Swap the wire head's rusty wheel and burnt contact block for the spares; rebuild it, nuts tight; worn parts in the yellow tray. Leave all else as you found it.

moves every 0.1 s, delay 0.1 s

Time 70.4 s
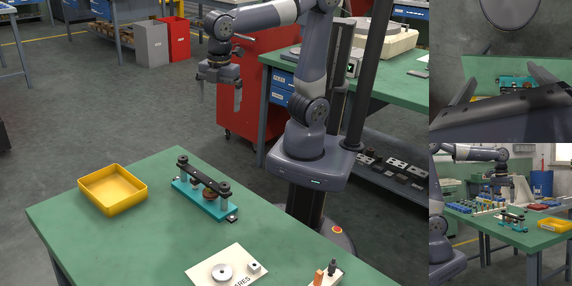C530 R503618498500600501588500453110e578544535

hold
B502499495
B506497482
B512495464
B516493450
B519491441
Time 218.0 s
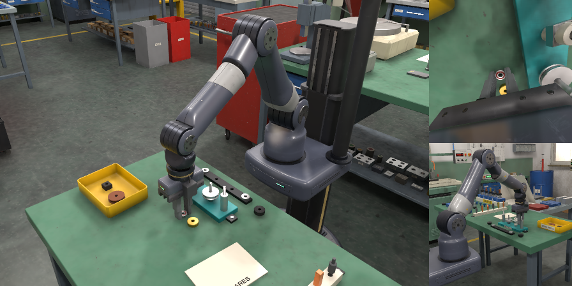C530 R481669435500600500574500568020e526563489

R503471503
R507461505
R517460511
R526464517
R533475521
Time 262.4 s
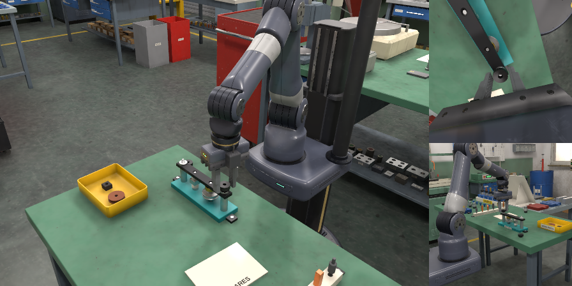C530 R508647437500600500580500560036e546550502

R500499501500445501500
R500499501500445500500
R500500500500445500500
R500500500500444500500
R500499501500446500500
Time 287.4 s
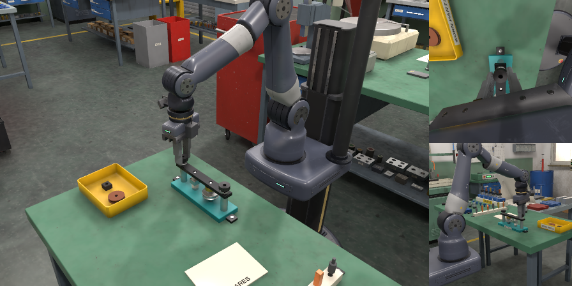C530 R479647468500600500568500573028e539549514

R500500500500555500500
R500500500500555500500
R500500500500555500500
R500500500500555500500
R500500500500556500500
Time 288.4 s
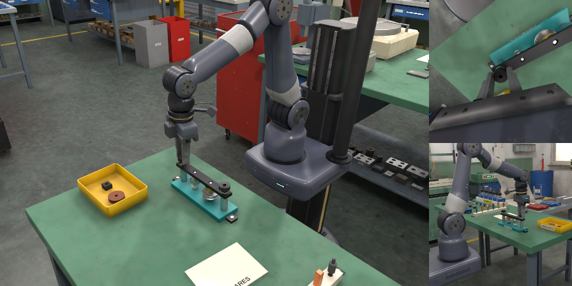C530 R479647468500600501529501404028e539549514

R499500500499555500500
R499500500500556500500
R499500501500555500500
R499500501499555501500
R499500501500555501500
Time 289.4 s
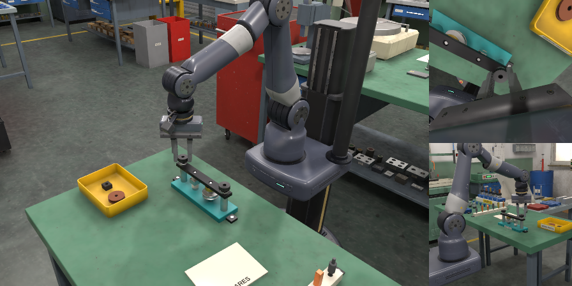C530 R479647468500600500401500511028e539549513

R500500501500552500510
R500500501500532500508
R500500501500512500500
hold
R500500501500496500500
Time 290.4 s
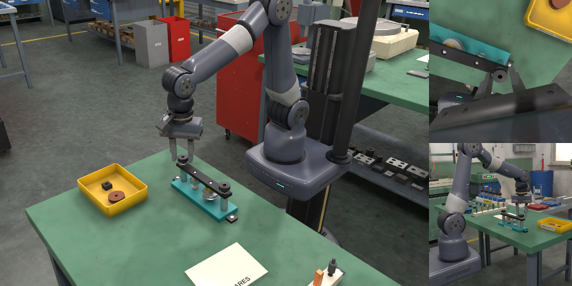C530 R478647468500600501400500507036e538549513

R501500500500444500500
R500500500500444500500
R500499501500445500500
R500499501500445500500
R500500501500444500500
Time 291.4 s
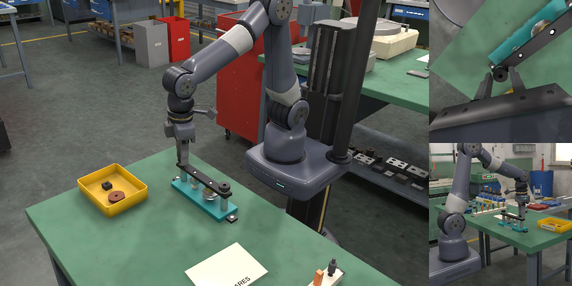C530 R478647468499600500554501416036e539549514

R501500500500445500500
R500499500500445500500
R500499501500445500500
R500500501500445500500
R500500501500445500500
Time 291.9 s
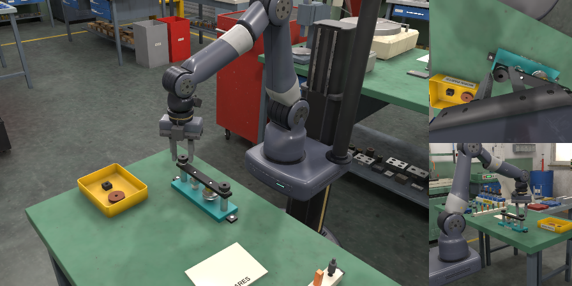C530 R479647468500600500600500493036e539549514

R500500500500444500500
R500499500500444501500
R500499501500444501500
R501500501500446500500
R500500501500445500500
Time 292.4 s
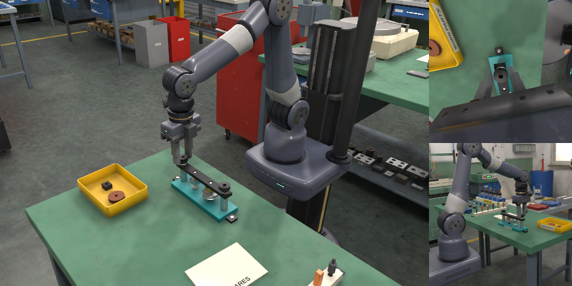C530 R478647468500600500555500584036e539549514

R500499500500445500500
R500499500500444500500
R500500501500450500500
R500500501500469501500
R500500501500488501500
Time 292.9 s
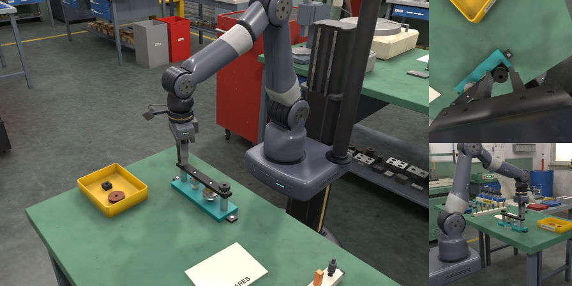C530 R478647468500600500460500592036e539549514

R501499500500498500500
R501499500500500500464
R500500501
R500500501
hold
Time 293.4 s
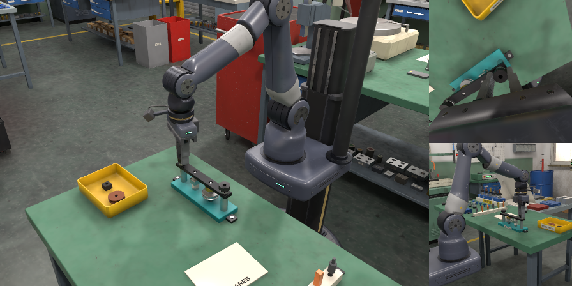C530 R479647468499600500458499591029e539549514

hold
hold
R500500501500524500500
R500500501500547500500
R500500501499554500500
R500500500499555500500
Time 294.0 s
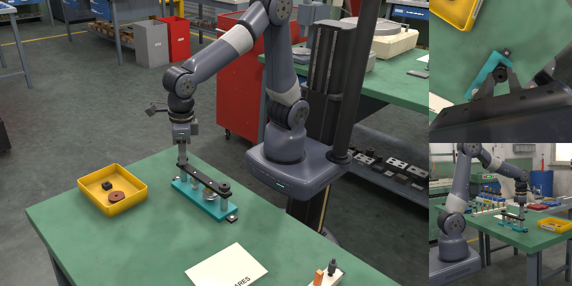C530 R479647468499600501502499600029e539549514

R500500500500555500500
R500500500499555500500
R500500500499556500500
R500500500499555500500
R500500500499556500500
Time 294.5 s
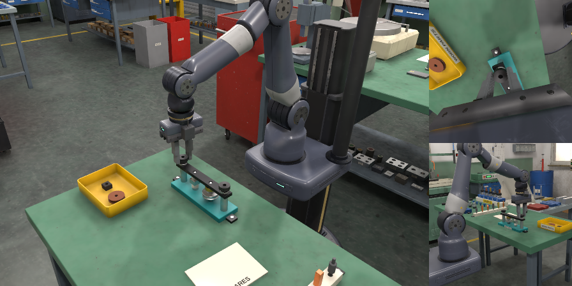C530 R479647468500600501592500539029e539549514

R500500500500554500500
R500500500500554500500
R500500500499556500500
R499500500499556500500
R499500500500555500500
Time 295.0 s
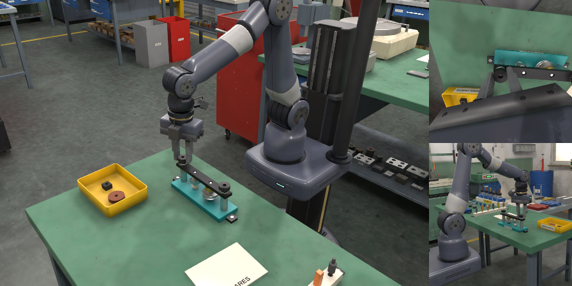C530 R479647468500600501580500440029e539549513

R499500500500556500500
R499500500499555500500
R499500500500554501500
R499500500500555501500
R499500500500555500500
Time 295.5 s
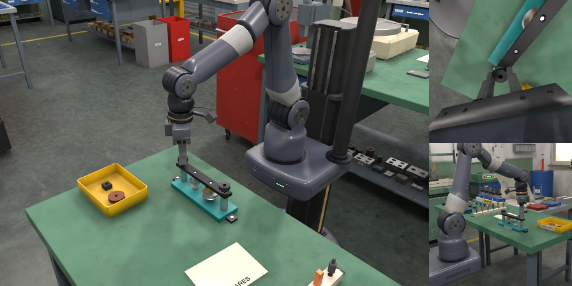C530 R479647468500600501498501400029e539549513

R499500501500555500500
R499500501500556501500
R499500501500556501500
R499500501500556500500
R499500501500555500500
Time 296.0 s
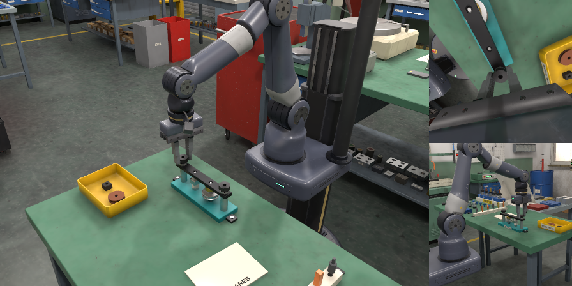C530 R479647468500600501408500461029e538549513

R499500501500555500500
R500500501500555500500
R500500501500555500500
R500500501500551500510
R500500501500532500507
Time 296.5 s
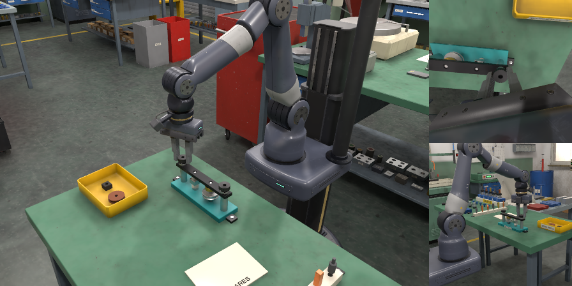C530 R479647468500600500414500550029e538549513

R500500501500512500500
hold
R500499500500496500500
R500499500500476501500
R500500501500456501500
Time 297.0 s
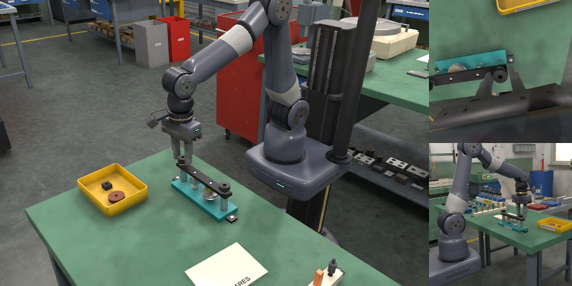C530 R478647468500600500421500561036e538549513

R500500501500446500500
R500500501500444500500
R500499500500444500500
R501499500500446500500
R501500500500445500500
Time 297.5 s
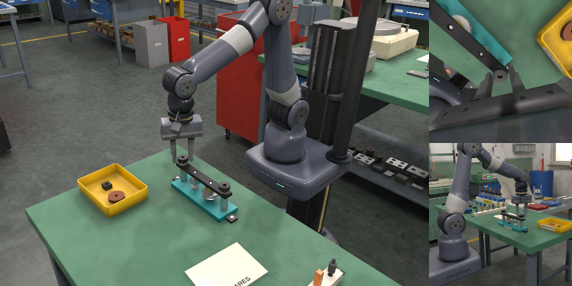C530 R478647468499600500406500465036e539549514

R500500501500445500500
R500499501500446500500
R500499501500445500500
R500500501500444500500
R500500501500444500500
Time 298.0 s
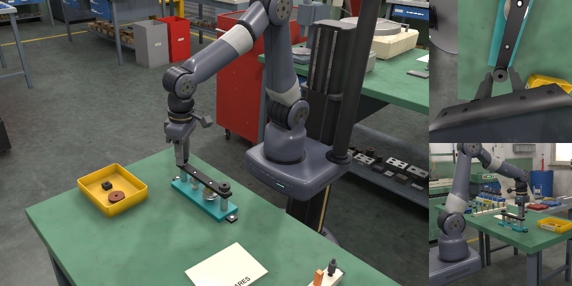C530 R478647468500600500494500400036e539549514

R500500500500446500500
R500499500500445500500
R500499501500445500500
R500500501500445501500
R501500501500445501500
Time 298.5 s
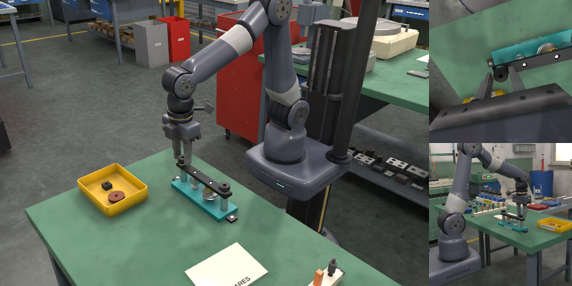C530 R478647468500600500583500445036e539549514

R501499500501445500500
R500499500501445500500
R500500500500445500500
R500500501500445500500
R500500501500445500500
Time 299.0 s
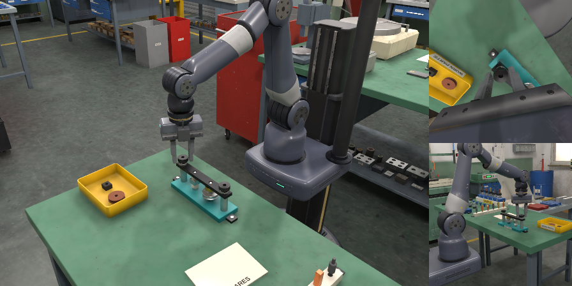C530 R479647468500600500594500535036e539549513

R500500501500445500500
R500499501500445500500
R500499501500445500500
R500500500500445500500
R501500500500446500500
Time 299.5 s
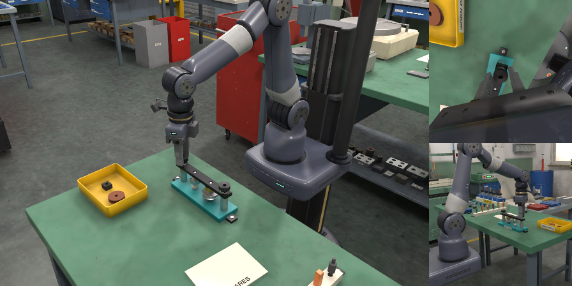C530 R478647468500600501507499600036e538549513

R501499500500448500500
R500499501500467500500
hold
hold
R500500500499500500465
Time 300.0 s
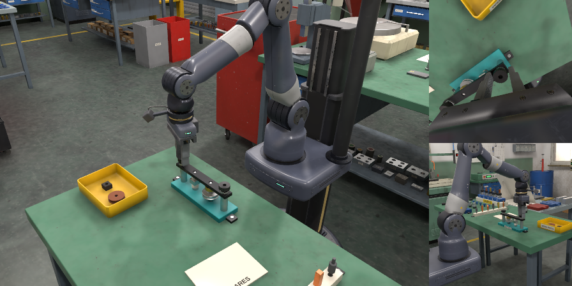C530 R478647468500600501458499591036e538549513

hold
hold
R501499501
hold
hold
R501499501500523500500
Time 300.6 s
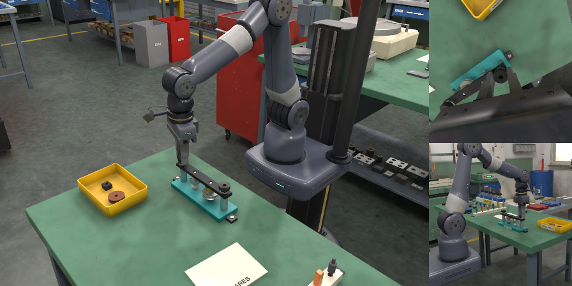C530 R478647468500600500458500591028e538549513

R501499501500547500500
R501499501500555500500
R501499501500556500500
R501499500500555500500
R501499500500554500500
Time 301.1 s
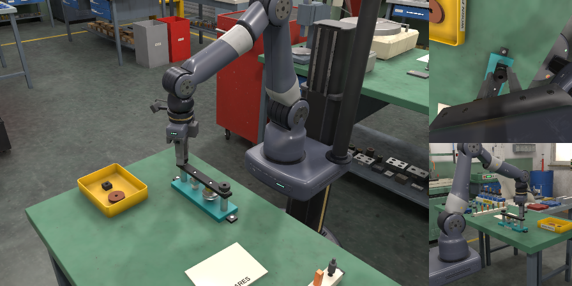C530 R478647468500600500533500594028e539549514

R501499500500555500500
R500499500500556500500
R500499500500556500500
R500499499500556500500
R500499499499555500500
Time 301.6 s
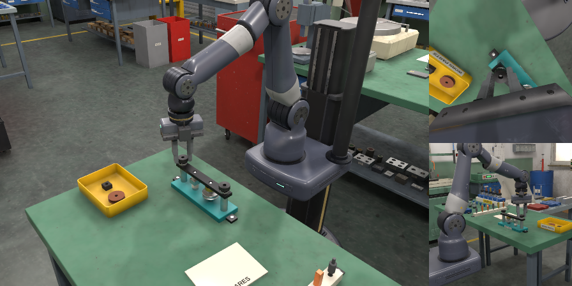C530 R479648469499600501598501519028e539549514

R500499499499555500500
R499499499499555500500
R499499499499555500500
R499499500499554500500
R499499500499556500500
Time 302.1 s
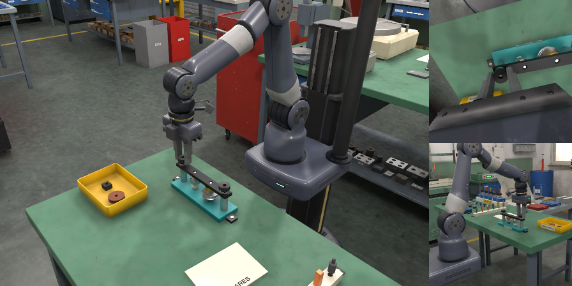C530 R479648469500600501566501425028e539549513

R499499500499556500500
R499499500499555500500
R499499500499556500500
R498499500499556500500
R499499501499555501500
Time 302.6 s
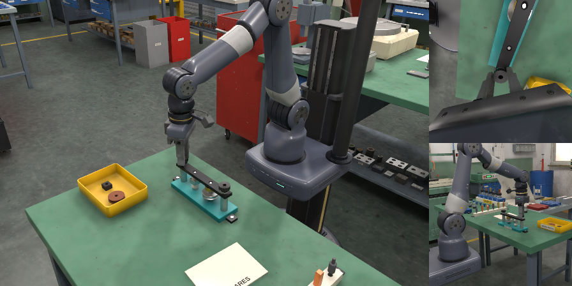C530 R479648468500600501458501409028e538549513

R499499501500556501500
R499499501500556500500
R499499501500556500500
R499499502500556500500
R499499502500555500500
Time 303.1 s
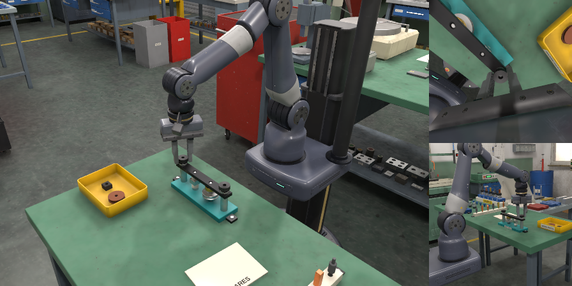C530 R479648468500600500402500481028e538549513

R500499502500554500500
R500499502500552500510
R500499502500533500508
hold
hold
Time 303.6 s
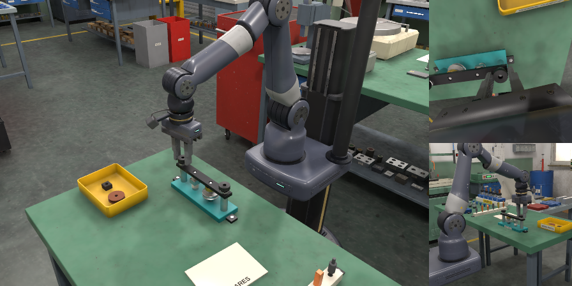C530 R478648468500600500424500565036e539549513

R500500500500496500500
R500500500500477500500
R500500500500457500500
R500500501500448500500
R501500501500446500500
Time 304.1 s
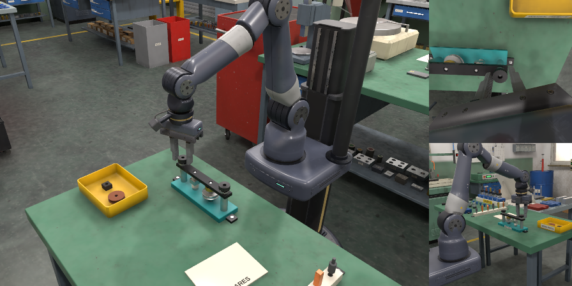C530 R478648468500600500407500538036e538549513

R501499501500446500500
R500499500500447500500
R500500500500447500500
R500500500500447500500
R500499501500446500500
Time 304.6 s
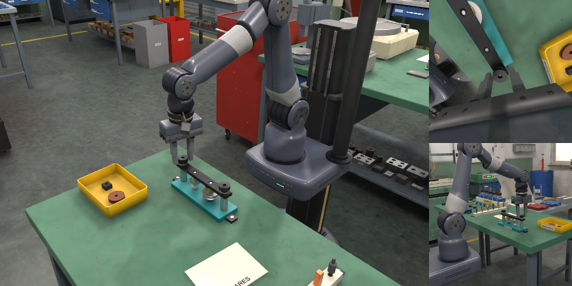C530 R478648468500600500420500441036e538549513

R500499501500446500500
R500500501500446500500
R500500500500447500500
R500500500500446500500
R501499501500447500500
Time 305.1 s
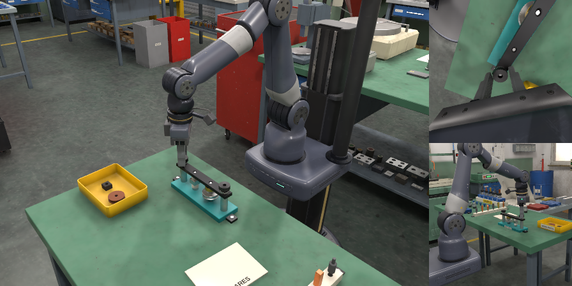C530 R478648468500600500510500400036e538549513

R501499501500446500500
R500500501500447500500
R500500500500446500500
R500500500500446500500
R500499501500447500500
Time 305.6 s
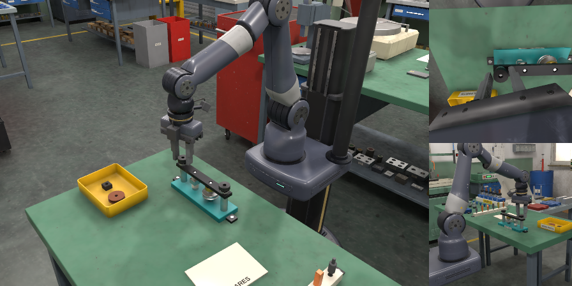C530 R478648468500600500590500456036e538549513

R500499501500447500500
R500499501500447500500
R500500500500450500500
R500500500500468501500
R501500501500489501500
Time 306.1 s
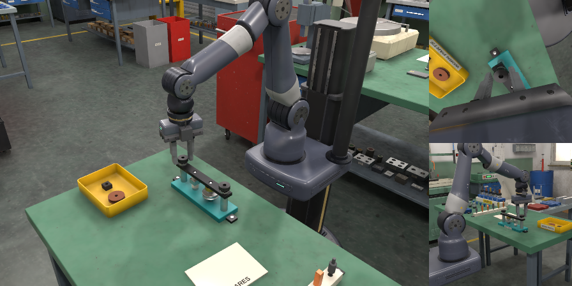C530 R478648468500600500586500552036e538549513

hold
R500499501500500500464
hold
hold
R500500500
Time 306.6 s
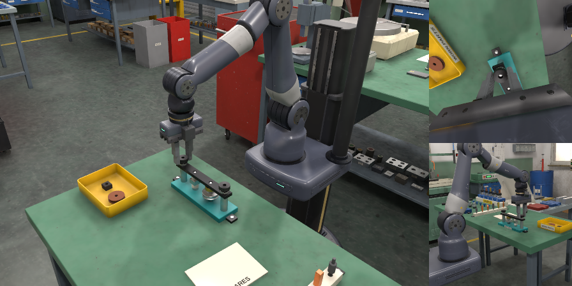C530 R479648468499600501580500560029e539549513

hold
hold
R500500500500523500500
R500500500499546500500
R500500500499554500500
R500500500500554500500
